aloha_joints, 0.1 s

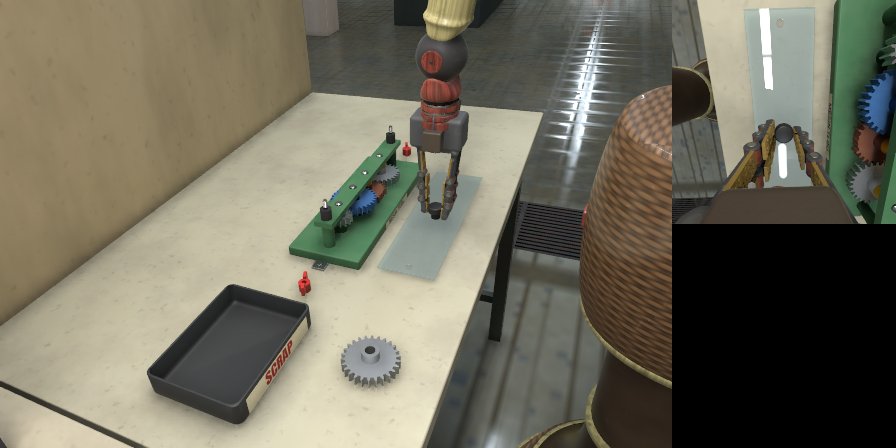R joints -4 23 43 104 0 10 -97, 458 31 42, 1 0 -100, 98 19 1, 28. Torso joints 351. Base. Camera 83 808 571, 52 -65 -55, -81 -58 -8
[-0.070, 0.399, 0.750, 1.815, 0.006, 0.166, -1.698, 0.21, 0.351, 0.000, 0.000, 0.000]

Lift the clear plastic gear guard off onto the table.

[-0.068, 0.417, 0.757, 1.802, 0.010, 0.153, -1.704, 0.15, 0.351, 0.000, 0.000, 0.000]
